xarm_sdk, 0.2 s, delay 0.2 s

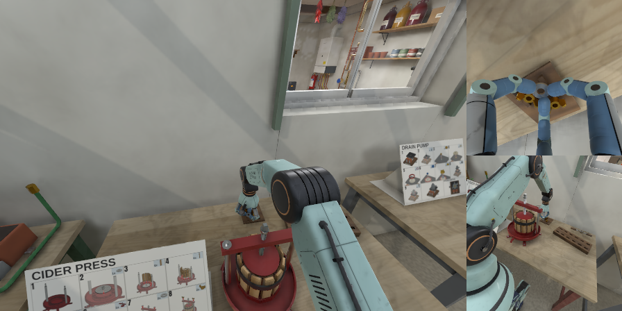R 588 23 39, 1 -1 -100, 90 44 1, 18, tips 0 -22 133, 12 7 133, -14 8 132. Base. Camera 65 194 693, 85 -16 -50, -18 -98 0
arm.set_servo_cartesian([588.1, 23.4, 38.8, 179.5, 0.8, 115.8])
arm.set_gripper_position(110)
arm.move_thumb(0.0, -21.6, 132.7)
arm.move_index(11.6, 7.2, 132.5)
arm.move_middle(-14.1, 8.1, 132.4)
base.move(0.0, 0.0, 0.0)

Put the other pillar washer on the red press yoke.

arm.set_servo_cartesian([544.6, 8.9, 111.7, 179.5, 0.8, 113.2])
arm.set_gripper_position(23)
arm.move_thumb(0.0, -18.2, 130.5)
arm.move_index(8.0, 4.1, 130.0)
arm.move_middle(-11.0, 5.8, 130.1)
base.move(-0.1, 0.2, 0.0)
